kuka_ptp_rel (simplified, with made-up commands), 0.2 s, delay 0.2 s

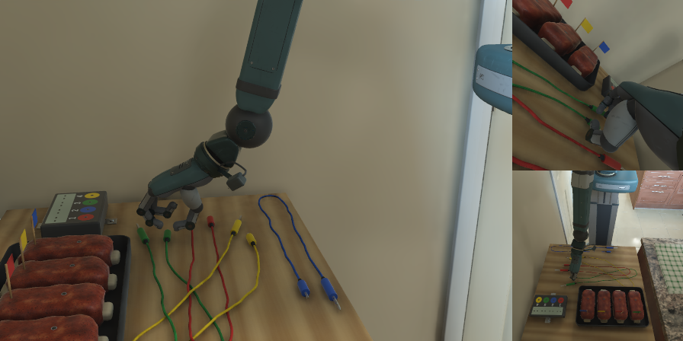R joints 14 66 100 -31 -9, 636 -131 25, 13 -13 -98, 98 -11 14, 7, tips 17 31 107, 18 62 108, 7 44 74. Torso joints 810. Base. Camera 583 795 444, -10 -94 -32, -99 11 0

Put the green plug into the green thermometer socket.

PTP_REL {A1 0.05, A2 0.80, A3 -0.64, A4 -0.14, A5 -0.03}
